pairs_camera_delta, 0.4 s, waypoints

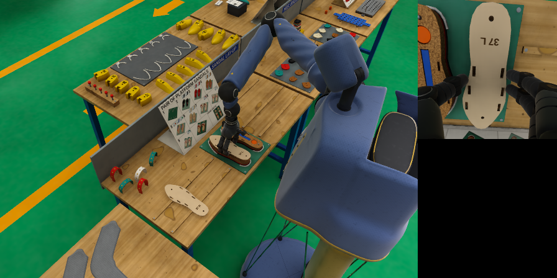R 108 36 1872, 1 67 74, -60 60 -53, 69, tips 0 -47 177, 15 43 178, -15 47 178. Base. Camera 1484, 0 -67 -74

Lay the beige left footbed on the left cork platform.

position x=+1 y=+2 z=+1 rotation rx=-0.2 ry=-0.2 rz=+0.1 grip=-15 thumb thumb_x=+0 thumb_y=+6 thumb_z=+0 index index_x=+0 index_y=-3 index_z=+0 middle middle_x=+0 middle_y=-8 middle_z=-1 | base forward=+0 left=+0 turn_left=+0.1
